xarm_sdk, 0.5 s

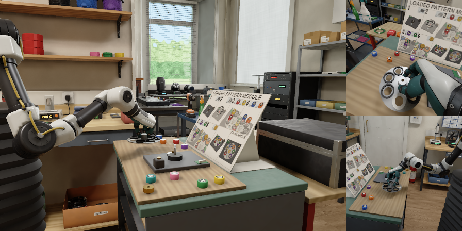R 482 -305 83, 23 40 -89, 86 -51 0, 10, tips 14 29 124, 15 64 125, 6 44 65, -10 41 57, -21 40 52. Base. Camera -216 -1092 317, 74 66 -14, 67 -74 1
arm.set_servo_cartesian([482.2, -304.6, 83.4, -179.7, -27.3, 59.1])
arm.set_gripper_position(90)
arm.move_thumb(14.2, 28.9, 124.0)
arm.move_index(15.1, 64.3, 125.3)
arm.move_middle(6.4, 43.9, 64.6)
arm.move_ring(-9.6, 40.7, 57.3)
arm.move_little(-21.5, 40.5, 52.3)
base.move(0.0, 0.0, 0.0)

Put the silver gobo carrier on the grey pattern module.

arm.set_servo_cartesian([475.1, -351.7, 97.3, -179.6, -27.0, 37.1])
arm.set_gripper_position(0)
arm.move_thumb(16.7, 40.8, 121.0)
arm.move_index(17.0, 53.7, 122.3)
arm.move_middle(6.4, 44.9, 62.8)
arm.move_ring(-10.3, 43.4, 55.6)
arm.move_little(-21.8, 42.2, 50.7)
base.move(0.0, 0.1, 0.0)
